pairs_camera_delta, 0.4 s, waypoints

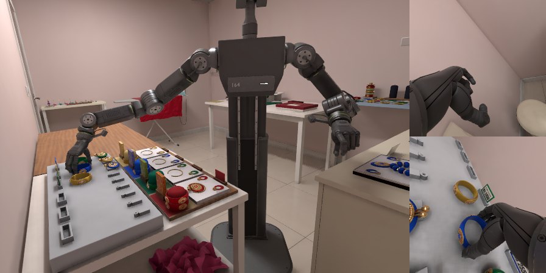R -522 132 974, 5 96 27, -28 27 -92, 72, tips 12 -3 104, 18 81 105, 4 82 105, -10 81 102, -24 84 88. L 398 60 671, -6 99 -10, 28 11 95, 32, tips 13 -9 91, 13 -70 92, 6 -37 62, -8 -34 55, -18 -33 49. Base. Camera 378, -5 -96 -27

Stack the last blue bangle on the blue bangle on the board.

R: position x=+1 y=+2 z=+0 rotation rx=+0.1 ry=+0.0 rz=+0.0 grip=-17 thumb thumb_x=+1 thumb_y=+20 thumb_z=+1 index index_x=-1 index_y=-10 index_z=+1 middle middle_x=+0 middle_y=-4 middle_z=+1 ring ring_x=+0 ring_y=-5 ring_z=+0 little little_x=+0 little_y=-7 little_z=+3 | L: position x=+0 y=+0 z=+0 rotation rx=+0.0 ry=+0.0 rz=+0.1 grip=-1 thumb thumb_x=+0 thumb_y=+0 thumb_z=+1 index index_x=+0 index_y=+0 index_z=+0 middle middle_x=+0 middle_y=+0 middle_z=+0 ring ring_x=+0 ring_y=-1 ring_z=+0 little little_x=+0 little_y=+0 little_z=+0 | base forward=+0 left=+0 turn_left=+0.0
